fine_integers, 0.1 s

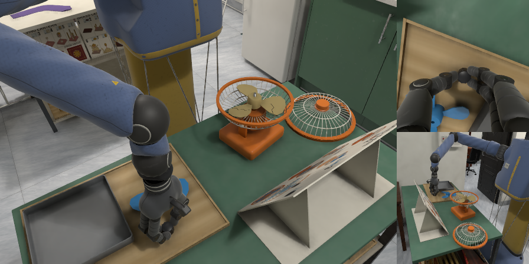R 737 -372 32, 1 -1 -100, 30 -95 1, 18, tips 0 -21 176, 15 19 177, -15 21 177. Camera 1140 -468 755, -64 32 -70, 50 87 -5
73741,-37184,3232,30960,4716,168,1793,0,-2083,17566,1517,1863,17671,-1517,2055,17737

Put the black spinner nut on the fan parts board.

73683,-37161,2902,30998,4748,122,465,0,-2184,17566,1517,1963,17671,-1517,2055,17837
